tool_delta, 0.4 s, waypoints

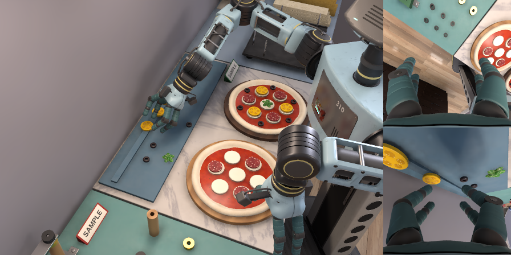R -101 890 851, -60 74 -31, 46 0 -89, 52, tips 19 -34 131, 19 34 131, -19 34 131, -19 -34 131. L 178 697 390, 0 100 0, -22 0 98, 112, tips 19 66 131, 19 -66 131, -19 -66 131, -19 66 131. Base. Camera 964, 1 73 68, 100 -2 0

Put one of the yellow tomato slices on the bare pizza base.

R497466530498497498501t500500500i500500500m500500500r500500500 L500500500
